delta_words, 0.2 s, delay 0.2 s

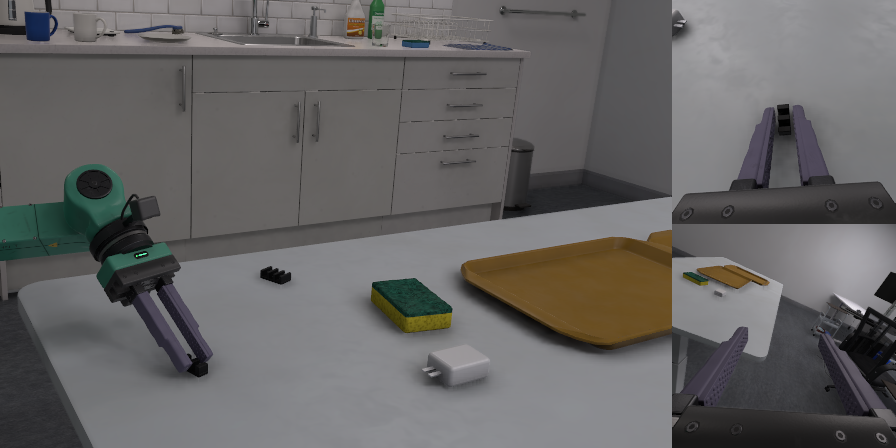R -261 172 177, 85 7 52, 51 -31 -80, 80. L -135 408 772, 61 61 -50, -64 0 -77, 19. Camera 426, 2 30 95, 100 -6 0

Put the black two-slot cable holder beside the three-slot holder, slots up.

R right 0 L up 9 away 3 tipaway 0 close 19
